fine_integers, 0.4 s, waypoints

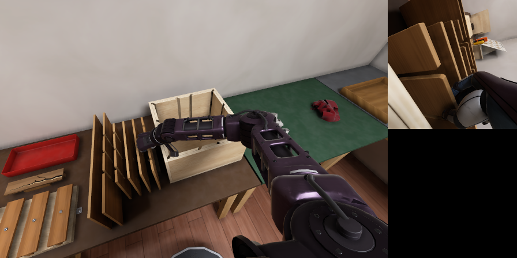R 565 -21 174, 52 -5 -85, 9 100 0, 3, tips 13 31 104, 23 47 105, 4 47 104, -8 34 51, -17 32 46. Base. Head -24 49. Camera 122 -33 746, 60 -27 -76, -41 -91 0
56546,-2076,17357,1097,25885,-339,274,1309,3137,10413,2311,4651,10461,389,4692,10446,-823,3365,5072,-1698,3216,4584,0,0,0,-4188,8557

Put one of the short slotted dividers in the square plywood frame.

56556,-2019,22743,1370,25630,-328,0,1764,6588,8371,1598,3038,9626,417,3058,9478,-844,3390,5096,-1639,3204,4582,-18,-13,-1,-4170,8551
